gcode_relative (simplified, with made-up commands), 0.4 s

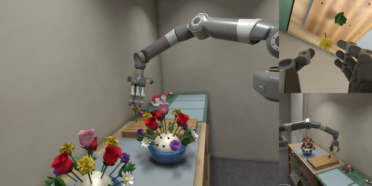R 782 -265 180, 20 17 -97, -50 86 4, 58, tips 0 -42 176, 30 39 178, 0 39 178, -30 39 178. Base. Camera 321 837 426, 35 -92 -16, -94 -34 -9

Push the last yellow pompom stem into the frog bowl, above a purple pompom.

G91 G1 X-0.8 Y0.2 Z-28.2 A0.0 B0.0 C0.0 S58.0
